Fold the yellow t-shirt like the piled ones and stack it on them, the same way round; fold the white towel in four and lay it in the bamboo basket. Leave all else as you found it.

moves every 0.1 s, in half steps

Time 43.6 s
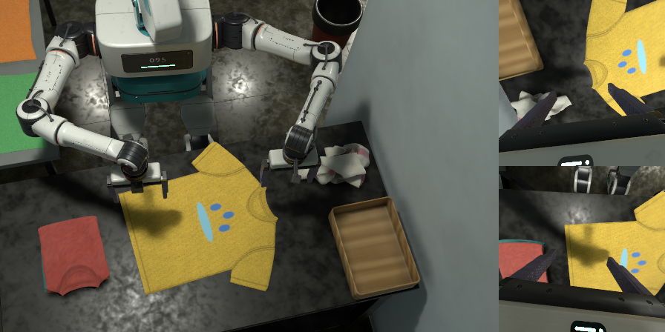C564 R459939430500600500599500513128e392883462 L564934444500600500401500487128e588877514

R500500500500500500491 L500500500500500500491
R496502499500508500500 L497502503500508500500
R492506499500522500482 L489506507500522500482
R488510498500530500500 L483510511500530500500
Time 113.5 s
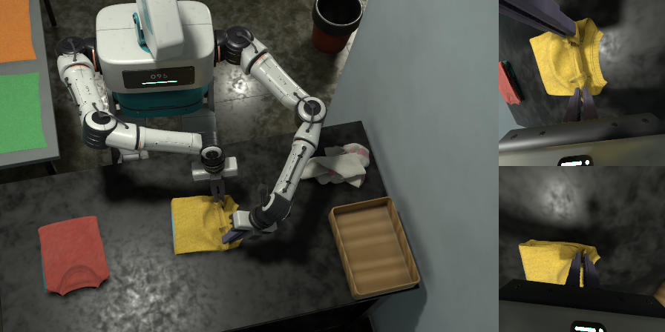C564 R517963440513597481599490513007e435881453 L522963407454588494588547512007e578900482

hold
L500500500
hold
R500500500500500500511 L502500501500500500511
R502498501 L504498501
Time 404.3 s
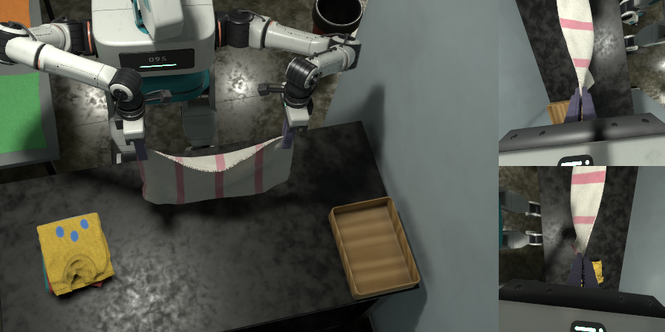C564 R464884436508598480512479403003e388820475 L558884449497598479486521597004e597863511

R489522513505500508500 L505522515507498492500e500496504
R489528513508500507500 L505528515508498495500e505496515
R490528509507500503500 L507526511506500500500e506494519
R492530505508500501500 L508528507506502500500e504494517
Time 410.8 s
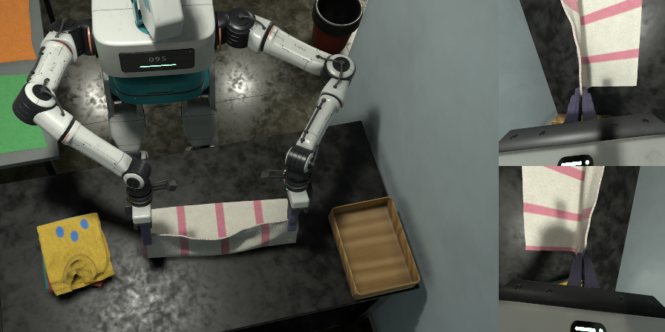C564 R466942398506593463511462408003e400847452 L568941412503592462487539591004e596879506

R497502537486500497500e483490506 L499504538488500498500
R497506537485500499500e482500502 L497508537488500498500
R496512535485502499500e491502501 L496512535485500499500
R496518535485502499500 L498518533485500499500
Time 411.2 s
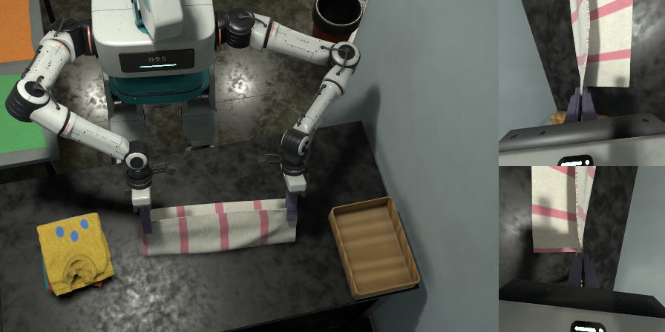C564 R465943406508588453510452413003e396846453 L567943420505587452488548587004e601880518

R496520535487500500500 L498520533487500500500
R497520531488500498500 L498520529490500498500
R497522526488502498500 L497522526490500498500
R495522524487502500500 L497522525488500498500
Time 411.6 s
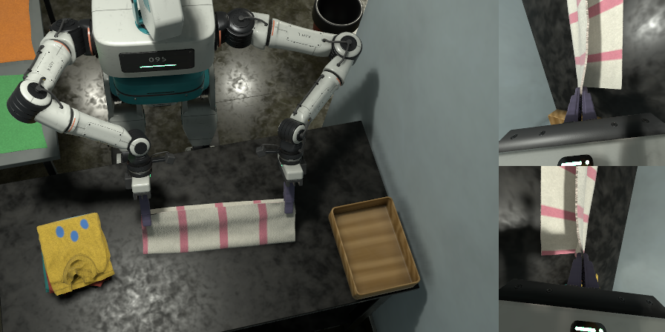C564 R464948413509583444509444418003e398847452 L567948426506583444488556582004e603882527

R498522523489500500500 L500522523490500498500
R499524521490500498500 L499524519492500499500
R497526518490502498500 L498526516490500498500
R498526516492500499500 L496526516492502499500
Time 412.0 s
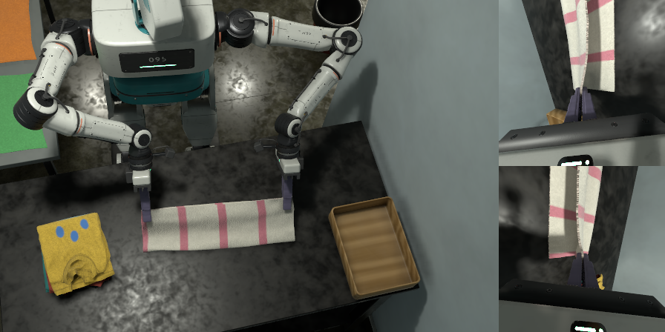C564 R464952418509578439509438422003e401852450 L567952430507579438489562578004e603883533

R499524515492500499500 L499524515492502499500
R498522512e515520493 L500522511494500500500
R498520510494500500500e517516494 L499522508494498500500
R500514506 L500512504
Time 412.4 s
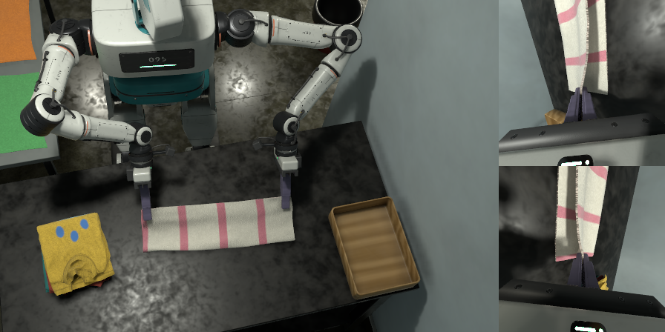C564 R463957421509575435508434425003e404857449 L566957433507575434489566574004e603883536

L499504502
hold
L500500500
hold
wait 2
